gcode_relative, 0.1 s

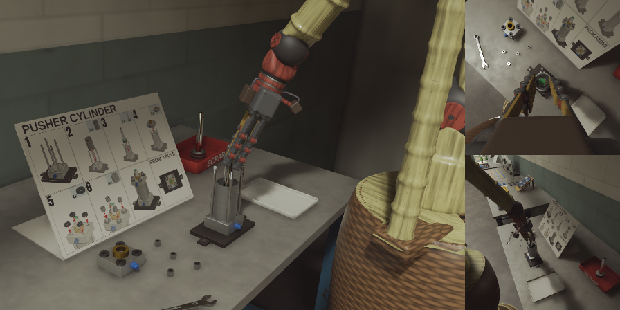R 411 237 197, 15 34 -93, 92 -40 0, 32. Base. Camera -470 909 641, 74 -56 -37, -58 -81 9

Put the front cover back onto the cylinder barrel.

G91 G1 X-0.3 Y-0.2 Z3.2
